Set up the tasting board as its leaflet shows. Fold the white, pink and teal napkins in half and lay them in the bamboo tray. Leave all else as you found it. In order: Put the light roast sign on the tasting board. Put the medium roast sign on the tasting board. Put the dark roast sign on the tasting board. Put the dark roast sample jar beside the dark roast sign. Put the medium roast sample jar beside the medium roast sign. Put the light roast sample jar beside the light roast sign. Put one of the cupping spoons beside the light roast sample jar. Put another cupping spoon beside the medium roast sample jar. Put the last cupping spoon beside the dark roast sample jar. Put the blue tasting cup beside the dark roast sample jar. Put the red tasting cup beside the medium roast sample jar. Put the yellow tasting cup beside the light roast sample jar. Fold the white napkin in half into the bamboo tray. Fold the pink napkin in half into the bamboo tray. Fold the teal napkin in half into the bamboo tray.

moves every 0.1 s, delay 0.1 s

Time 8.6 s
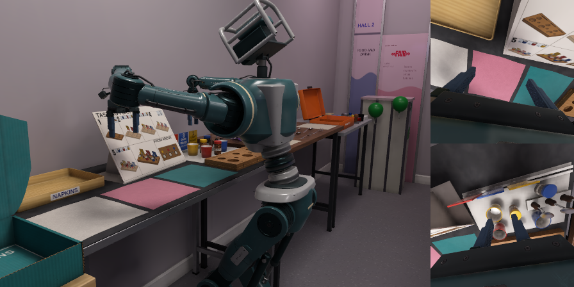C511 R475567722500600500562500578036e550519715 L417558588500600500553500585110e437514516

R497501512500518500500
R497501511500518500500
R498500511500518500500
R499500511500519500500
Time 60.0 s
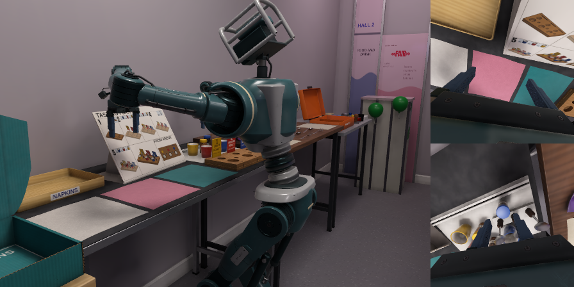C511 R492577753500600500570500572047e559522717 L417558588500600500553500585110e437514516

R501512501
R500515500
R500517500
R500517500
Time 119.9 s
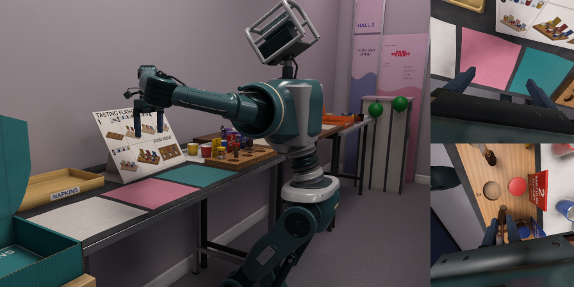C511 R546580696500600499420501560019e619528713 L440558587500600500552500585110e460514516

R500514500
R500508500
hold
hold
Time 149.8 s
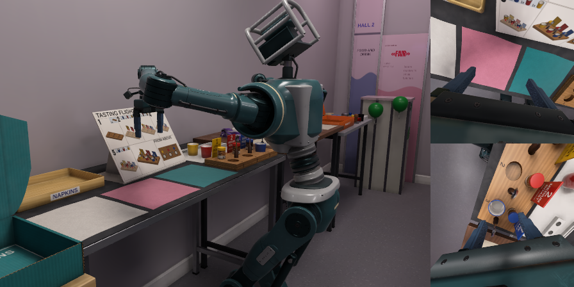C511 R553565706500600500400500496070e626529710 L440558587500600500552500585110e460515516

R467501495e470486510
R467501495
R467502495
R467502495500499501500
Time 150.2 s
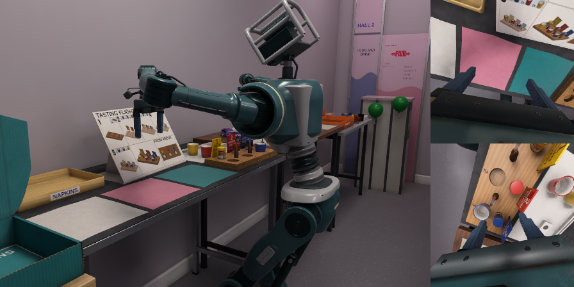C511 R539565704501600500400501496070e612523715 L440558587500600500552500585110e460515516

R467501496
R466501495500500501503
R467501495
R467501495
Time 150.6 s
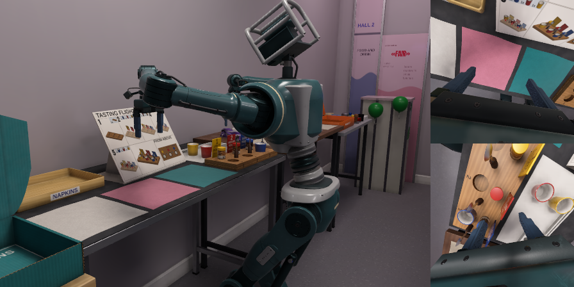C511 R524566702500600500400500495072e597520717 L440558587500600500552500585110e460515516

R467501495
R467502495
R466501496
R467501496500500500503e468494493
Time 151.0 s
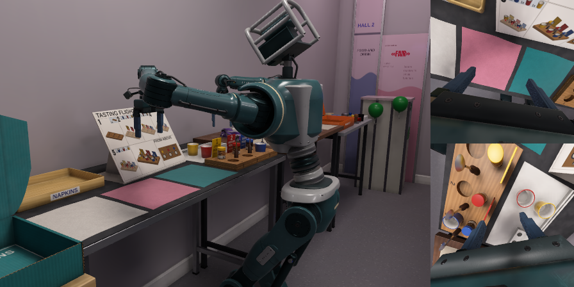C511 R510567700500600500400500495073e582518717 L440558587500600500552500585110e460515516

R468503495
R471505495
R479513497
R487521499
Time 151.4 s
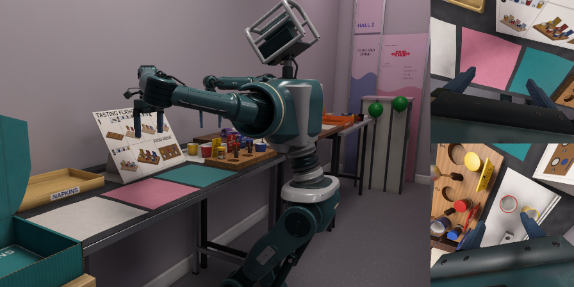C511 R496568698501600499400501495076e569516713 L440558587500600500552500585110e460514516

R495529499
R498532500
R500533500
R500531500
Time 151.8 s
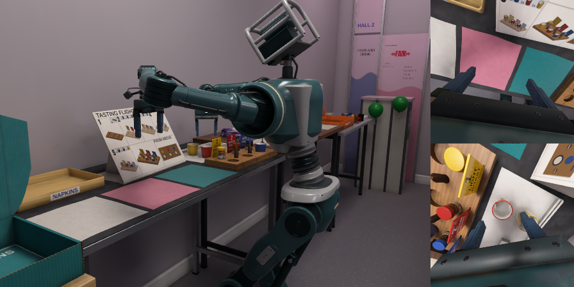C511 R492580698501600499400501495076e565521713 L440558587500600500552500585110e460515516

R501526500
R500522500
R500515500
R500509500
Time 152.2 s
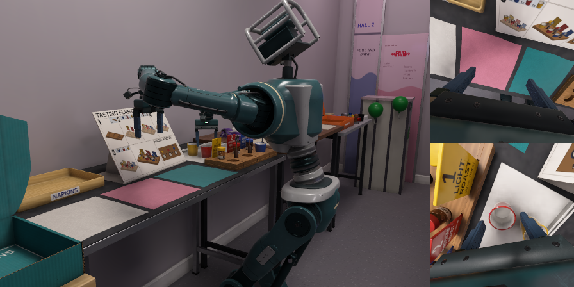C511 R492591698500600499400500495076e565527713 L440558587500600500552500585110e460515516

hold
hold
hold
R500500499500500500496
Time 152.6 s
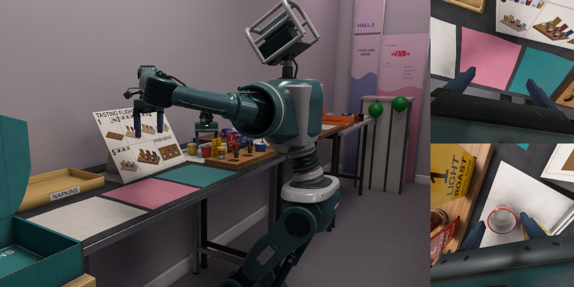C511 R492594698500600500400500495076e565528713 L440558587500600500552500585110e460515516

hold
R500500498500500500497
R500500497
R500500497500499500497
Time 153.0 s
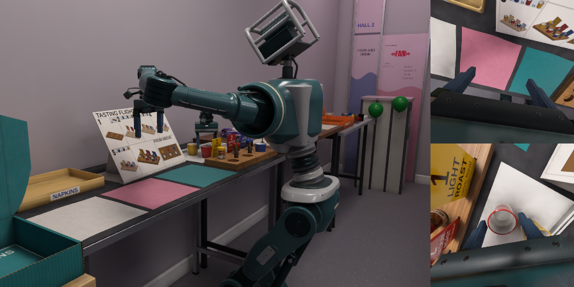C511 R492594698500600500400500495069e564528713 L440558587500600500552500585110e460515516

R499500498e498496499
R500500499500500500500
hold
hold
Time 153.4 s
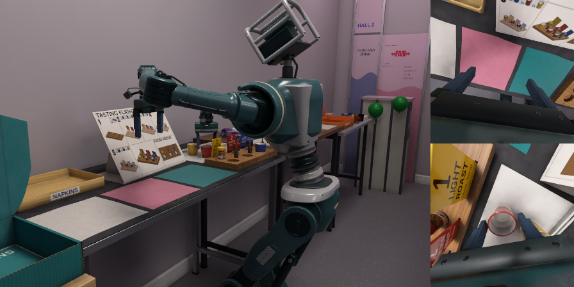C511 R492594697500600500400500495066e564527713 L440558587500600500552500585110e460514516

hold
R499500500500500500497
hold
R500500500500500500497
hold
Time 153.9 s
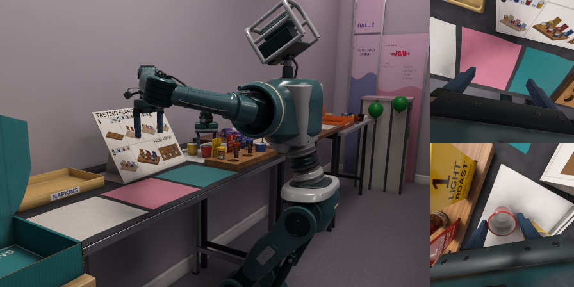C511 R492594697500600500400500495063e564527713 L440558587500600500552500585110e460514516

R500500500500500500497
R500500500
R500500500500500500497
hold
R500500500500500500497
hold
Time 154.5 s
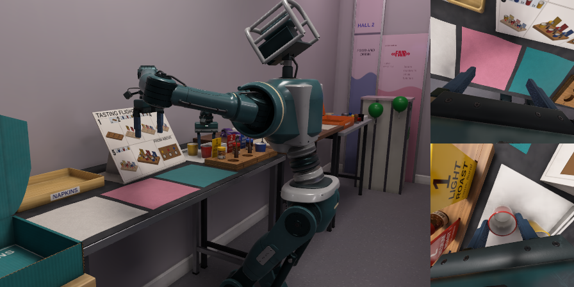C511 R492594697500600500400500495057e564527713 L440558587500600500552500585110e460514516

hold
R500497500
R500494500
R500488500
R500483500
R500476500
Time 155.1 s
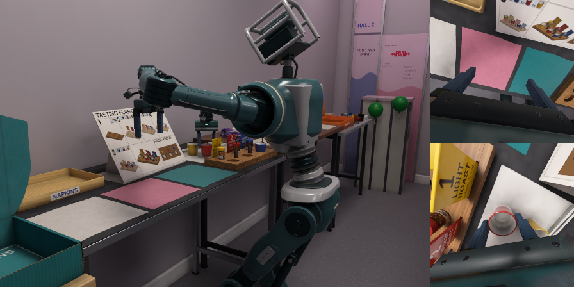C511 R492591697500600500400500495057e564526713 L440558587500600500552500585110e460514516

R500472500
R500470500
R500469500
R500469500
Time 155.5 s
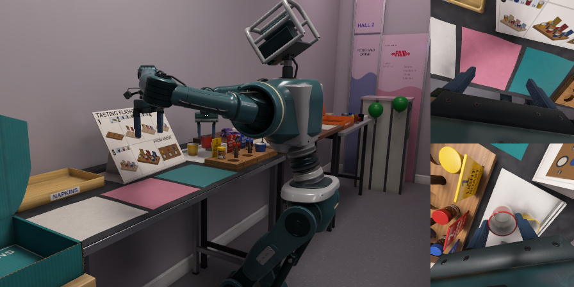C511 R492580697500600500400500495057e565521713 L440558587500600500552500585110e460514516

R500469500
R500470499
R503473499
R510480497
